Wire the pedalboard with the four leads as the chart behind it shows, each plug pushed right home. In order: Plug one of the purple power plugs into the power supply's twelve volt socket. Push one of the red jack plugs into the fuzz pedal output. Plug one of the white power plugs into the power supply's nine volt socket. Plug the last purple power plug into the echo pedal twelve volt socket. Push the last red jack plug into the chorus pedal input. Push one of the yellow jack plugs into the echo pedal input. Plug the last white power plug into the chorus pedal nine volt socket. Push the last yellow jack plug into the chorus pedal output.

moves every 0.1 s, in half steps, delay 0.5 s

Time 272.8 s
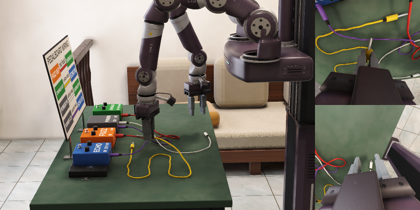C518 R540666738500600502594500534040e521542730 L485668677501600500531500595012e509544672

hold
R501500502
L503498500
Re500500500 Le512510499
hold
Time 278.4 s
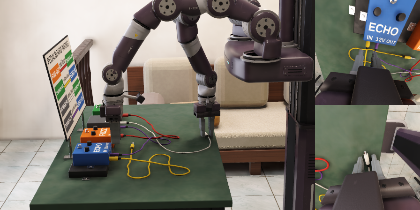C518 R546683727500600499598500518024e526560715 L462658653500600499503501600023e508546655

hold
hold
hold
hold
hold
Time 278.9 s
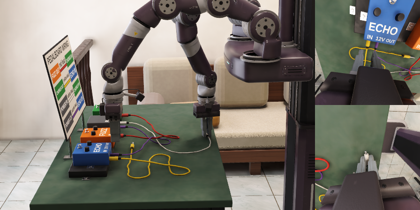C518 R546683727500600499598500518009e526560715 L462658653500600500503500600023e508546655

R502500503 L504496505
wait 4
Re485506489
Re479510485
Re475514483
Re475512483
Re475512483
R502496503
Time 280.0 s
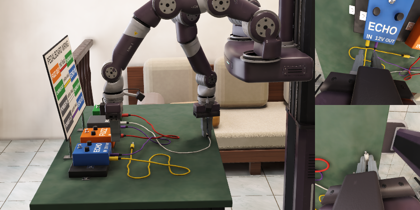C518 R546683728500600499598500518009e525561714 L462657653500600500503500600023e508546655

R502474503
R496448505500496500500
R469438518501478502500
R438440533501458502500
R413454547500444500500
R399472555503436500500
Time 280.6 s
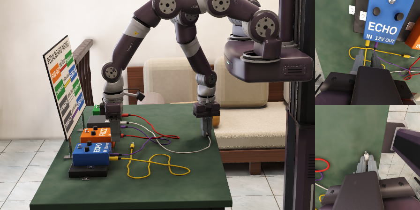C518 R546681728500600499598500518009e525559715 L462657653501600500503500600023e508546655

R394484555503434500500
R395486553503436500500
R393490554501436502500
R396494554501438502500
R405498550504448502500
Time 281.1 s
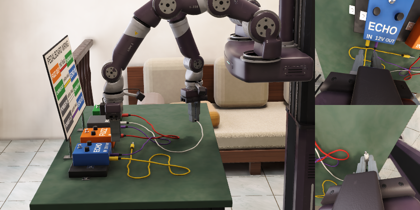C518 R528669737500600499584500555009e518542734 L462657653500600500503500600023e508546655

R410500543501456502500
R412502542498458501500
R415508543498458501500
R419510542501460502500
R438508533501468502500
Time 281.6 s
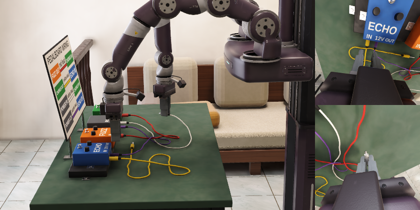C518 R502667750501600500543499590009e512540750 L462657653500600500503500600023e508546655

R459504522501480502500
R480500510
R495500504501498502500
hold
hold
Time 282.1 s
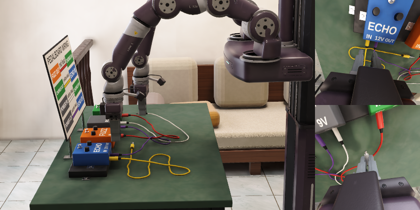C518 R480670761501600499507501600009e508548759 L462657653500600499503501600023e508546655

hold
R496498525
R489500553
R483502572500498503500
R483506575
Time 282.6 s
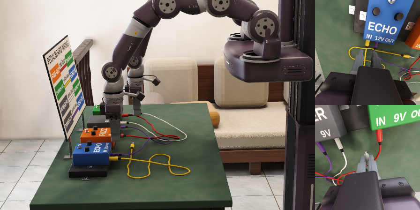C518 R477670762500600500504500600009e508550760 L462657653500600499503500600023e508546655

R481514556
R482522533
R481516514
R481504501
R482498499
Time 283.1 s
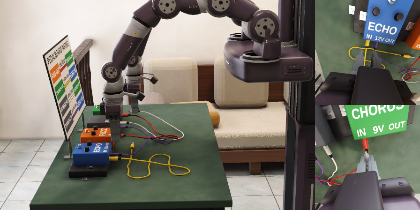C518 R474671775500600499503501600009e508553769 L462657653500600499503500600023e508546655

R482498499
R478496501
R473496500
R473496500
R473496500
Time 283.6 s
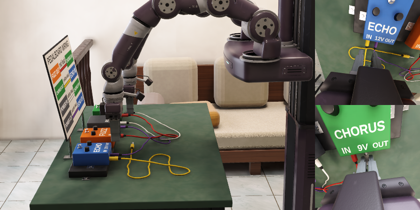C518 R468675780500600500503500600009e508560771 L462657653500600499503501600023e508546655

R483496500
R500496500
R503496500
hold
hold
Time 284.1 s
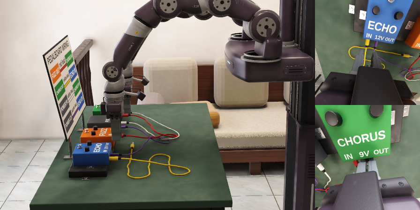C518 R465675780502600499503501600009e508563771 L463657653500600499503501600023e508546655

R502496499501500502511 L519496476501500502505
R502490499 L535496450503500500513
R505466496 L550496429
R508444491500504500500 L554494421500500500503
R510438460500522500500 L547494433
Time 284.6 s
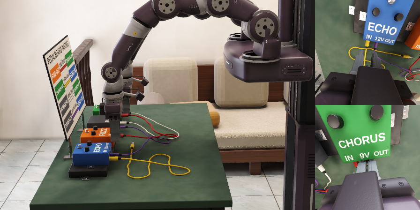C518 R465675780500600500503500600009e507562771 L462657653501600499503501600023e508546655

R513448423499544498506 L534496452
R514474398497558500500 L517498475
R512496382497566500503
R513508376499570498500
R513510376499570498503
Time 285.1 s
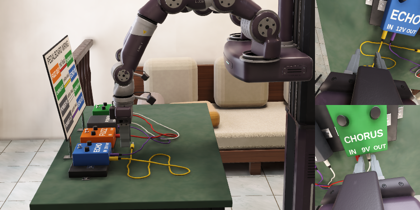C518 R466665776499600500510500600020e508552768 L473656637500600501503499600039e512540644

R515510375497570500500
R515510375497570500503
R514510378497568500500
R513510376497568500503
R511508383497566502500
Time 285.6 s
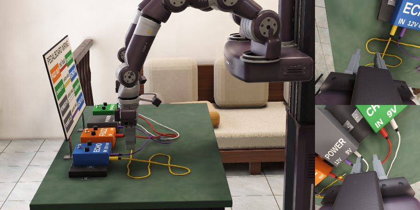C518 R469663747500600501563500577032e508547749 L475656633500600500503500600039e513540642

R513508393498562501500
R511506417497548500500
R507504442497532500500
R505502469498516501500
R503498490498506501500
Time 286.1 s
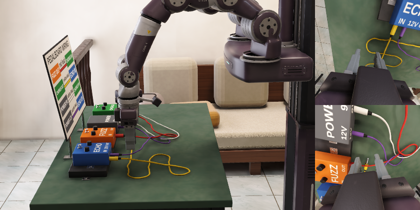C518 R472666714500600501597500524038e512552727 L475656633500600500503500600039e513540642

R503498500
hold
R501504502500500500490
R500528500
R502552499498500501490
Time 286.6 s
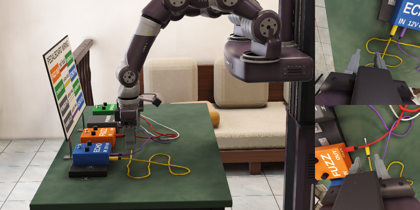C518 R473667701500600500600500498038e514556719 L475656633500600500503500600039e513540642

R502560499
R503552500
R503540500
R503528500
R501516502
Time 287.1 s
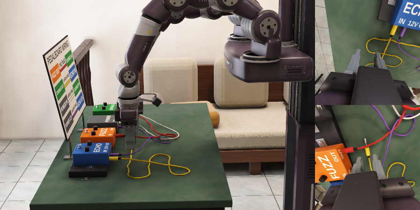C518 R473673700500600500600500498026e514562719 L475656633500600500503500600039e513540642

R502508503
R502502503500500500500
hold
hold
R501498502500500500474
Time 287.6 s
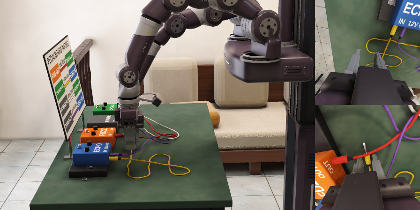C518 R473683700500600500600500498026e514572719 L475656633500600500503500600039e513540642

hold
hold
hold
hold
hold
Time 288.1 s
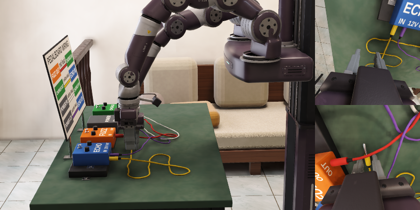C518 R473684700500600500600500498021e514572719 L475656633500600500503500600039e513540642

R503496480
R502494459
R501490450
R501480454498498501500
R505446479498494501500
R508416511498488501500
R519426556500466500500
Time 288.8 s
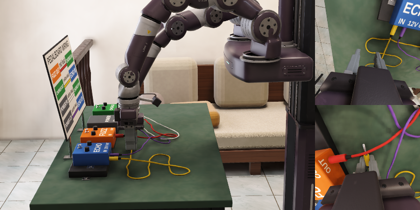C518 R473684696500600500600500498012e515574717 L475656633500600500503500600039e513540642

R529458593502442499500
R533478612502430499500
R532486618503428498500
R529490620503428498500
R523494622503428500500
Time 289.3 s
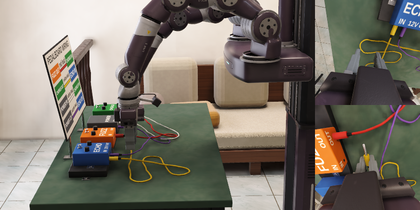C518 R475670694499600499599502511012e515559716 L475656633500600500503500600039e513540642

R516498623503430500500
R507502624503434500500
R498506626502436499500
R491508623503440500500
R488510618503444500500
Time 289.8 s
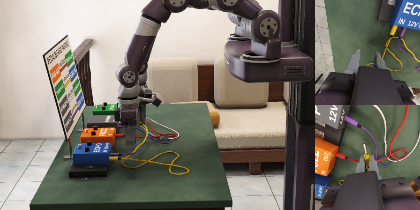C518 R481667724499600499572501569012e512546733 L475656633500600500503500600039e513540642

R484512606503450500500
R483510582503462500500
R488506558503474500500
R495502531
R500500510501496502500
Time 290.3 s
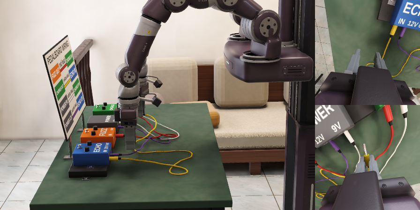C518 R480668756500600499523501597012e509547756 L475656633500600500503500600039e513540642

hold
hold
R500500527
R497502554
R496502570
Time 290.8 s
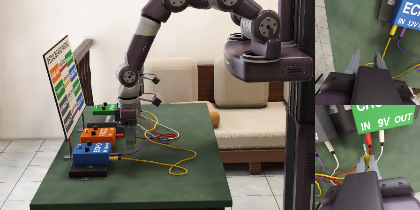C518 R477670769500600500503500600012e509551764 L475656634500600500503500600039e513540642

R497504574502502499500
R493514562
R491524542
R485516521
R480504507
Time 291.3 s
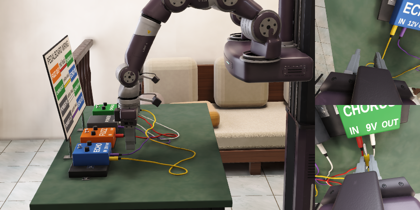C518 R476671778500600499503501600012e510552771 L475656633500600500503500600039e513540642

R478498501
R478498501
R474496502
R474496502
R470496502
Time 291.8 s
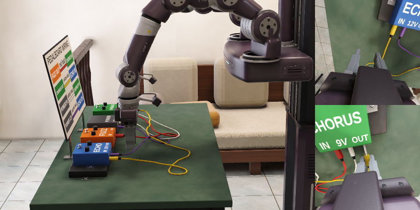C518 R472675788501600500504500600012e510560776 L475656634500600500503500600039e513540642

R470496502
R465496503
R472496503
R491496502
R501496502
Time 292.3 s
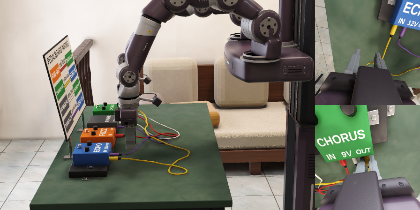C518 R468675788502600500504500600012e509564776 L476656634500600500503500600039e513540642

R504496502
hold
hold
hold
R503496500500500503511 L514470499500500500506
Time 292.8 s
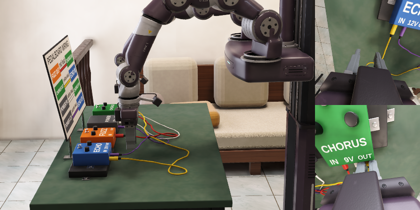C518 R465675788501600500504500600012e509566775 L475656634500600500503500600039e513540642

R503492500 L526444498500500500510
R506470501 L529436499
R510444500500500500507 L524448499
R519416499 L513468501500500500500
R530402498502500499513
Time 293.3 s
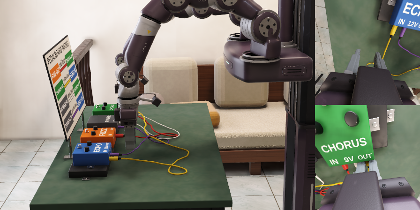C518 R465675788500600500503500600021e509565775 L476654633500600500503500600044e514538642

R545404497
R552414497499500498507
R545434497
R533454498
R519478499
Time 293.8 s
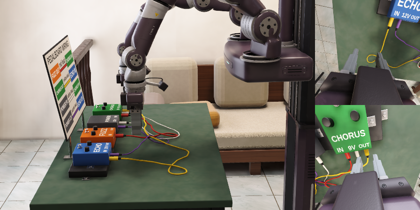C518 R469659788499600500503500600043e512547775 L480644633500600500503500600049e519528643

R507492500
hold
L502498499
R503498500
hold
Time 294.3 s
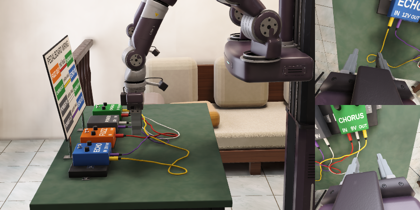C518 R478644788499600500503500600050e518531775 L480644633500600500503500600049e519528643

hold
L502498499
hold
hold
hold
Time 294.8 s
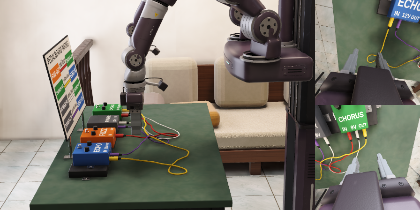C518 R478644788500600500503500600050e518530775 L480644633500600500503500600049e519528643

hold
hold
hold
hold
hold
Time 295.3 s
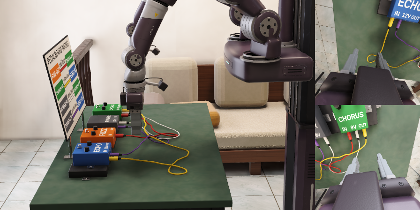C518 R478644788500600500503500600050e518531775 L480644633500600500503500600049e519528643

done
